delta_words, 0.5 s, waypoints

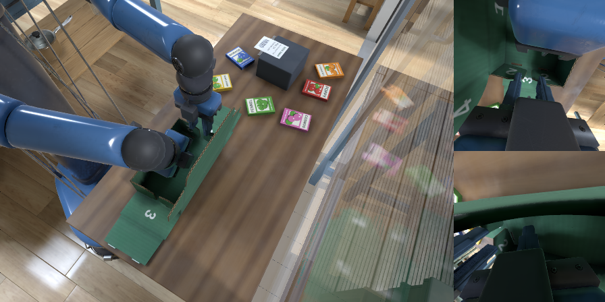R -86 643 339, 22 88 42, -41 47 -78, 0. L -50 600 401, 1 100 -2, -88 2 47, 30. Base. Camera 668, 2 88 48, 100 -3 0

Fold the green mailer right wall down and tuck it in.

R left 54 up 68 near 104 tipnear 14 tipleft 8 L left 2 down 13 away 3 tipaway 1 close 3 B500500500
